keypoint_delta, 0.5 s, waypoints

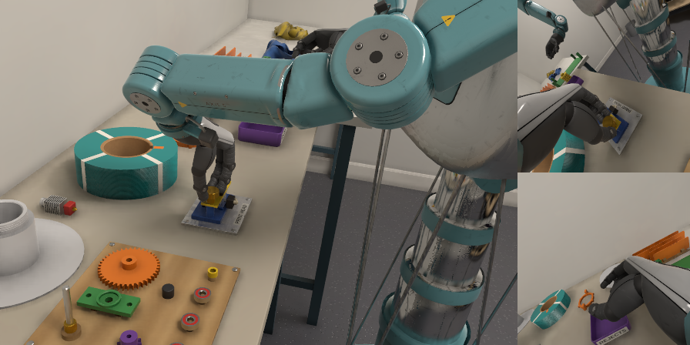R 130 263 1077, -63 39 -67, -72 2 69, 22, tips 15 21 124, 15 73 125, 6 44 74. L -42 385 665, 0 100 0, -53 0 -85, 21, tips 15 -29 125, 21 -66 125, 4 -63 125. Base. Camera 450, 4 46 88, 100 -9 0

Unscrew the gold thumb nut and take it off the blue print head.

R500500500503500497497500503t500500500i500500500m500500501 L500501502532500514470500486t503477492i499514496m500507497 B500500500
